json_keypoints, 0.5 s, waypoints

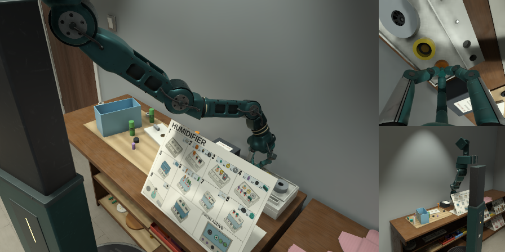R 456 -425 87, 1 7 -100, -20 98 6, 13, tips 0 -14 152, 13 8 151, -13 7 151. Base. Camera -391 -585 752, 75 40 -52, 50 -87 5
{"arm": {"points": [454.9, -432.4, 206.7, 459.8, -440.5, 86.0, 453.1, -408.6, 88.0], "thumb": [0.0, -14.2, 151.6], "index": [13.1, 7.6, 151.4], "middle": [-12.5, 7.2, 151.5]}, "base": [0.0, 0.0, 0.000]}

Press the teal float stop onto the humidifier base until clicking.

{"arm": {"points": [455.1, -432.7, 203.5, 458.7, -434.8, 83.2, 454.6, -415.1, 84.4], "thumb": [0.0, -1.1, 144.5], "index": [-4.9, -4.4, 139.4], "middle": [6.4, -3.7, 139.5]}}
